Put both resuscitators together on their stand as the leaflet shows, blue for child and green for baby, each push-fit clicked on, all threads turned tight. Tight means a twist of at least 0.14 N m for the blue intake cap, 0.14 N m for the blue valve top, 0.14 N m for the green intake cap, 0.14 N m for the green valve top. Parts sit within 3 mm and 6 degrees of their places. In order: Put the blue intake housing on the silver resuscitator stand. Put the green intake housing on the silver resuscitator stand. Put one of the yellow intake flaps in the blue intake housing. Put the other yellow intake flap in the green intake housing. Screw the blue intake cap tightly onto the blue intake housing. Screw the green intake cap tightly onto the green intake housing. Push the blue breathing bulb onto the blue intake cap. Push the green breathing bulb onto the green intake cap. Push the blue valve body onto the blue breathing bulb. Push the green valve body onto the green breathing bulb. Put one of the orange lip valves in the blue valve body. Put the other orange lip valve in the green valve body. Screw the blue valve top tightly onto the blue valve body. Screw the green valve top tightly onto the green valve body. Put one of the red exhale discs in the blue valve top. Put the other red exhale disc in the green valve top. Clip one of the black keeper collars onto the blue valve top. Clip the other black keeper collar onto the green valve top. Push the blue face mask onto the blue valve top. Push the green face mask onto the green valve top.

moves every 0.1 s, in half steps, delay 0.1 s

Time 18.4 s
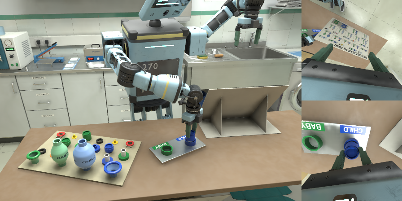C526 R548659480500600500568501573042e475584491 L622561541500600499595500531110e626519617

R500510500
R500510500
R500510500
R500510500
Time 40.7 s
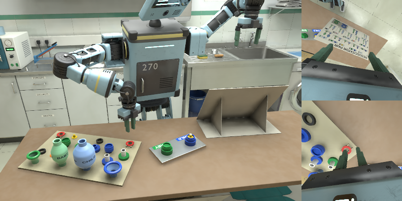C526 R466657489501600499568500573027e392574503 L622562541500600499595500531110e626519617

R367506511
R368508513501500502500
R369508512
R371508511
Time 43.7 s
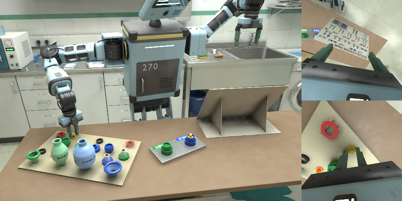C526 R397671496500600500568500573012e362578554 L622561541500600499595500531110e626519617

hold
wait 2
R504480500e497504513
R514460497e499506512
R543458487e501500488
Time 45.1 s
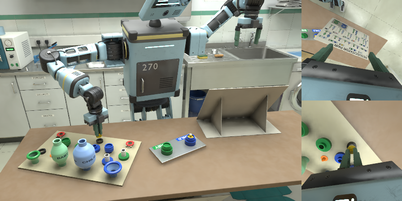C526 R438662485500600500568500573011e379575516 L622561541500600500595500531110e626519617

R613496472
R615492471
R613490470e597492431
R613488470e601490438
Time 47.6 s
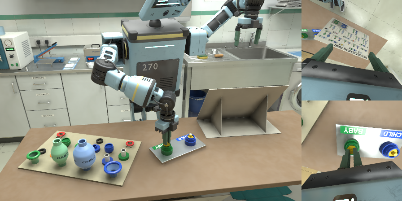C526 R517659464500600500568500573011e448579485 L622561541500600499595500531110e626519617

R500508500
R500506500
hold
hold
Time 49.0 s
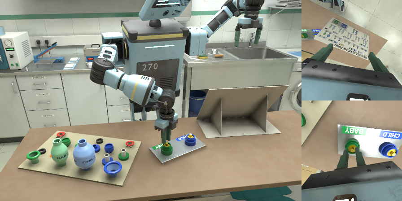C526 R514655464500600500563500578022e444576484 L622561542500600499595500531110e626519617

R406494505500452500500e411484505
R386500506500442500517e395490513
R377502506500438500500e388490523
R377502509501436502500
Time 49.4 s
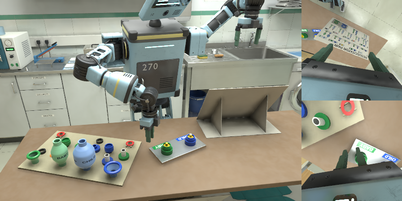C526 R491654465501600499528501596039e422573487 L622561541500600499595500531110e626519617

R376504507501434502500
R377504506501436502500
R376506507500436500500
R376506507500436500500e405496559
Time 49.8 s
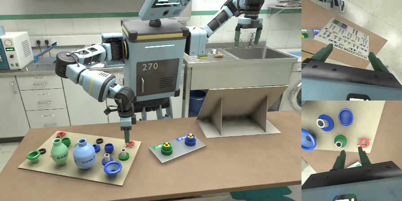C526 R464655467500600499480501598039e399573498 L622562541500600499595500531110e626519617

R377508506501436502500e415496563
R385510507501438502500e425502565
R398514507500446500500
R415520505500454500500
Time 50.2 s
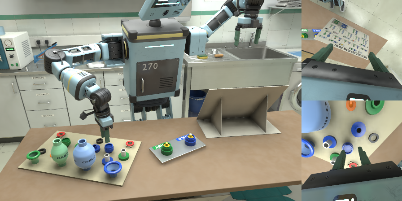C526 R442657469500600500443500582039e386573508 L622561542500600499595500531110e626519617

R440520501498468501500
R462520501499480503500
R483516502501490502500
R494510501
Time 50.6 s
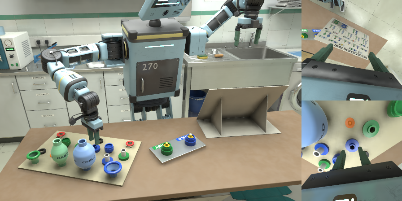C526 R431662470500600499427500568039e379575516 L622561541500600499595500531110e626519617

hold
R499502498500500500500
hold
hold
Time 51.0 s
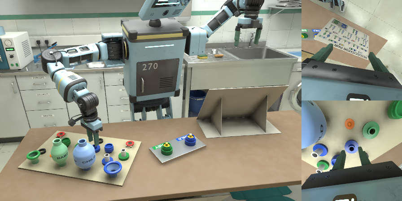C526 R430662470500600500427500568039e379575516 L622561541500600499595500531110e626519617

hold
R501514502
R503526501
R502530499
R502526499
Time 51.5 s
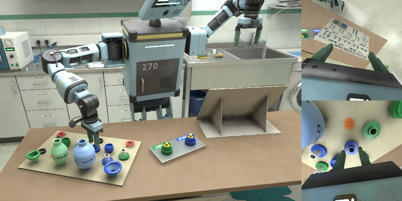C526 R431666470500600500427500568039e380576515 L622561541500600499595500531110e626519617

R500518500
R500508500
hold
hold
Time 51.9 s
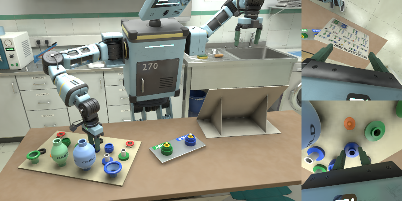C526 R431669469500600500427500568039e380577514 L622561541500600499595500531110e626519617

hold
R500500500500500500461
hold
hold
hold
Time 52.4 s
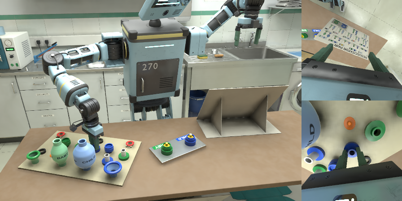C526 R431669470500600500427500568023e380577514 L622561541500600499595500531110e626519617

hold
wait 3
R500478500
R505454502500498500500
R526436503500490500500
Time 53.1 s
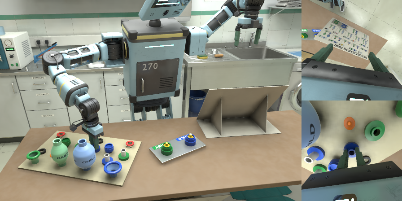C526 R431666469500600499427500568022e379576516 L622562541500600500595500531110e626519617

R550434506500480500500e511476486
R580446507500470500500
R599466510500462500500
R611482511500458500500
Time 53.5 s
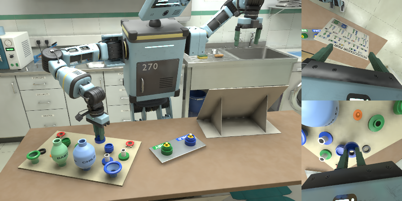C526 R444654471500600499416501554022e385572509 L622562542500600500595500532110e626519617

R615494514500456500500
R615500511500456500500e586490436
R615504511500456500500e594492441
R615504511500456500500e597496449
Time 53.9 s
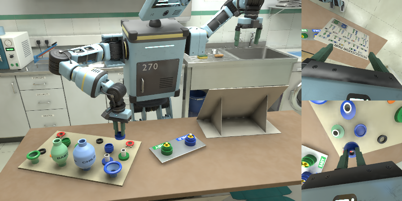C526 R468653473500600499403500524022e403570495 L622561541500600500595500531110e626519617

R615504514502456499500e598502455
R615502514502456499500e602504462
R614500512499456498500e604504470
R615494509497456499500
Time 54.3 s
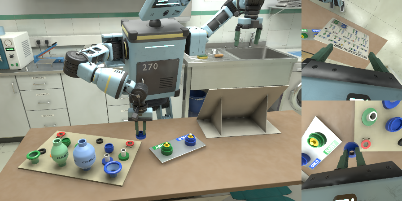C526 R493653475499600500400499491022e425571487 L622562541500600500595500531110e626519617

R615496514500456500500
R615492514500458500500
R614490512499456498500e606504500
R614490512499456498500e606502507
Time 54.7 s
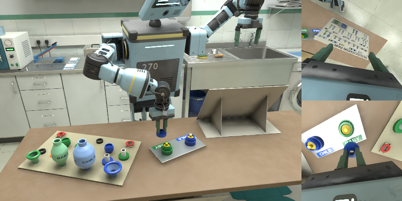C526 R515652477499600499407499463022e443572484 L622561541500600500595500531110e626519617

R613490510500458500500e606506514
R599496510500462500500e595514519
R585498509499466498500e579514523
R562510507499476498500e559516519
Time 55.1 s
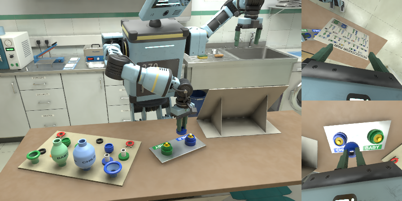C526 R541650480500600499425499434022e469574488 L622561541500600499595500531110e626519617

R538518505500486500500
R519516502500494500500
R506508499499498498500
hold
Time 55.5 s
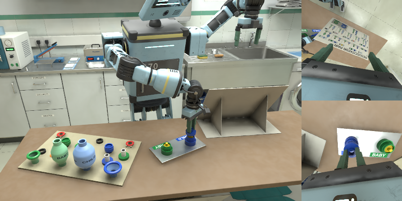C526 R548653480500600499432499427022e475577490 L622561541500600500595500531110e626519617

hold
hold
hold
R500502500
R499506498
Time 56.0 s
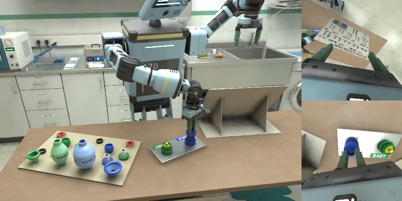C526 R548654481500600499432499427022e475577490 L622561541500600499595500531110e626519617

R499510498
R500512500
R501510502
R500510500
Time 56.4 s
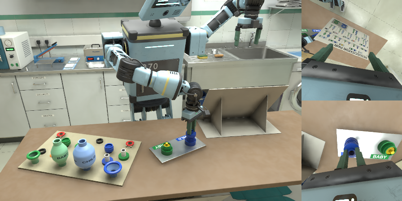C526 R548656480500600499432499427022e475579490 L622561541500600499595500531110e626519617

R500510500
R500510500
R500506500
R500504500
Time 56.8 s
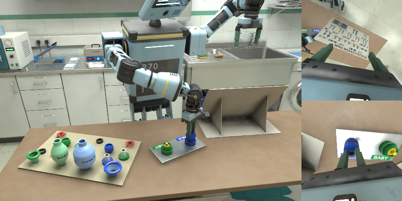C526 R548658480500600499432499427022e475580491 L622561541500600499595500531110e626519617

R500504500
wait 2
R500508500
R500510500500508500500
R500512500500548500500
R500512500500590500500e503500501
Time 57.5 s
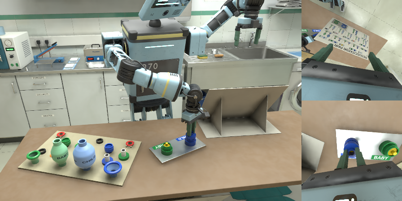C526 R548658480500600499427499432022e475580491 L622561542500600499595500531110e626519617

R500512500500610500500e503498501
R500512500500618500500e500502500
R500512500499618498500e500504500
R500512500499618498500e500502500
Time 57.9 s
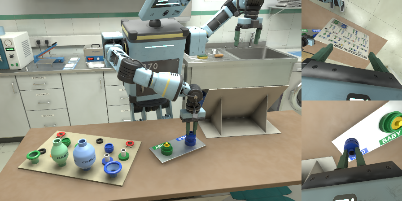C526 R548658480500600499400500505022e476579491 L622562542500600500595500531110e626519617

R499512498501618497500e500502500
R499512498502618499500e500502500
R499512498500616500500e501502502
R500512500500618500500e501502502
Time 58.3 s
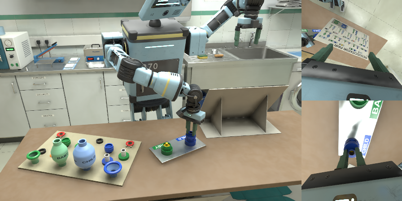C526 R548658480500600499439500579022e476579491 L622562542500600500595500531110e626519617

R498512501499618498500e500502500
R498512501499618498500e500502500
R499512498500618500500e503502501
R499512498500618500500e503502501
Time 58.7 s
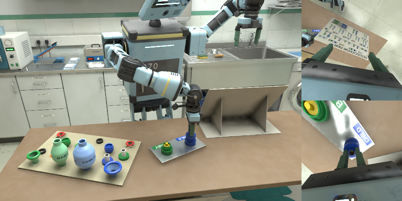C526 R548658480500600499521501598022e476578491 L622561542500600499595500531110e626519617

R497512499500616500500e502500499
R497512499499618498500e502500499
R498512501500618500500e503500501
R498512501500618500500e504500503
